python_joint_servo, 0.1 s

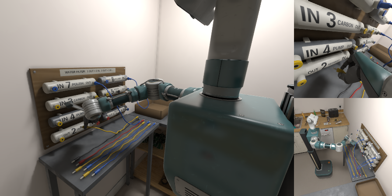R joints 90 19 -104 86 39 -83 129, 688 -26 136, 38 11 -92, 67 -72 19, 1, tips 16 35 124, 16 60 125, 7 44 67, -10 42 59, -21 41 54. Torso joints 690. Base. Camera 10 314 505, 58 -77 -27, -79 -61 5
arm.servo_j([1.577, 0.332, -1.818, 1.493, 0.678, -1.455, 2.243])
arm.gripper.move(0.001)
arm.move_thumb(0.016, 0.035, 0.124)
arm.move_index(0.016, 0.060, 0.125)
arm.move_middle(0.007, 0.044, 0.067)
arm.move_ring(-0.010, 0.042, 0.059)
arm.move_little(-0.021, 0.041, 0.054)
torso.move(0.690)
base.move(0.000, 0.000, 0.000)

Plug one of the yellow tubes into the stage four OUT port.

arm.servo_j([1.579, 0.309, -1.831, 1.481, 0.647, -1.556, 2.303])
arm.gripper.move(0.000)
arm.move_thumb(0.016, 0.040, 0.123)
arm.move_index(0.017, 0.055, 0.124)
